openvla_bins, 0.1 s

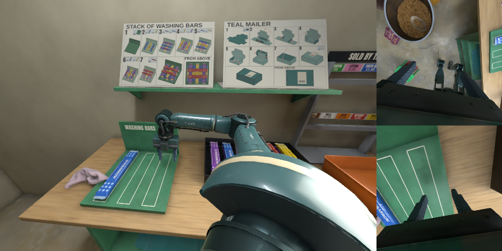R -99 157 609, -1 90 44, 99 5 -9, 59. L -454 153 16, 0 90 44, 57 -36 74, 110. Base. Head -55 26. Camera 505, 0 -90 -44

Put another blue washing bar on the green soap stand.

146 125 131 128 128 128 136 128 128 128 128 128 128 255 128 128 128 128 128
